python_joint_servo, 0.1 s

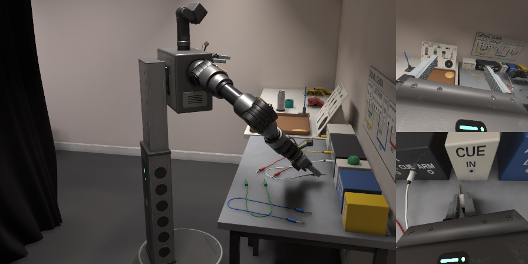R joints 34 75 -81 111 9 -48 -86, 495 -509 867, 73 -23 -65, -29 -96 0, 12. L joints -30 65 59 144 -36 2 -87, 421 354 1272, 81 -59 -7, -59 -81 -7, 110. Torso joints 804. Base. Camera -487 -1811 1551, 30 91 -30, 95 -32 -2
right.servo_j([0.601, 1.304, -1.413, 1.934, 0.150, -0.846, -1.507])
right.gripper.move(0.012)
left.servo_j([-0.525, 1.140, 1.021, 2.513, -0.632, 0.040, -1.523])
left.gripper.move(0.110)
torso.move(0.804)
base.move(0.000, 0.000, 0.000)

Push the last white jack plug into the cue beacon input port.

right.servo_j([0.623, 1.300, -1.374, 1.979, 0.043, -1.003, -1.360])
right.gripper.move(0.000)
left.servo_j([-0.525, 1.143, 1.018, 2.512, -0.630, 0.038, -1.522])
